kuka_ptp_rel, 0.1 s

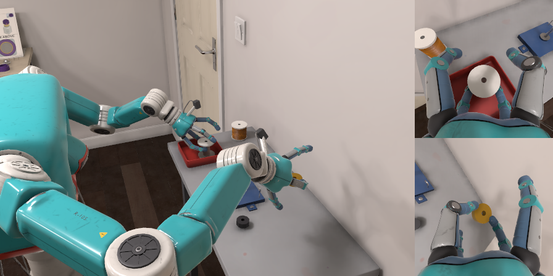R joints 64 73 -55 105 -119 44 -53, 614 -285 168, 76 30 -58, 35 -93 -2, 29, tips 0 -21 123, 76 0 122, 0 21 122, -76 0 122. L joints 35 31 -30 116 -152 73 -20, 537 122 58, 69 -38 -62, 4 -83 56, 68, tips 0 57 123, 55 0 123, 0 -25 126, -25 0 126. Torso joints 417. Base. Camera 211 -918 711, 26 82 -51, 95 -32 -4

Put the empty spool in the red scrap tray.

R: GRIP(14.1)
L: PTP_REL {A1 0.12, A2 -0.02, A3 0.00, A4 0.08, A5 0.02, A6 0.18, A7 0.08}
L: GRIP(87.8)
L: SET_thumb({thumb_x 0.0, thumb_y 6.5, thumb_z 0.0})
L: SET_index({index_x 8.3, index_y 0.0, index_z 0.0})
L: SET_middle({middle_x 0.0, middle_y -14.8, middle_z -2.1})
L: SET_ring({ring_x -14.8, ring_y 0.0, ring_z -2.2})
